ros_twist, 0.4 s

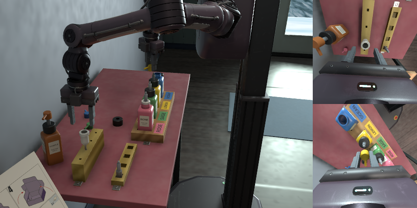R 325 -18 224, 0 0 -100, -72 69 0, 26. L 521 403 185, 0 0 -100, -99 10 0, 55. Base. Camera 227 1405 762, 5 -89 -45, -100 -6 1

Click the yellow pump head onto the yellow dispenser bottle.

right_twist: {linear: {x: 0.001, y: -0.003, z: 0.000}, angular: {x: 0.00, y: 0.00, z: 0.00}}
right_gripper: {position: 0.014}
left_twist: {linear: {x: -0.002, y: -0.004, z: 0.002}, angular: {x: 0.00, y: 0.00, z: 0.00}}
left_gripper: {position: 0.055}
cmd_vel: {linear: {x: 0.000, y: 0.000}, angular: {z: 0.000}}
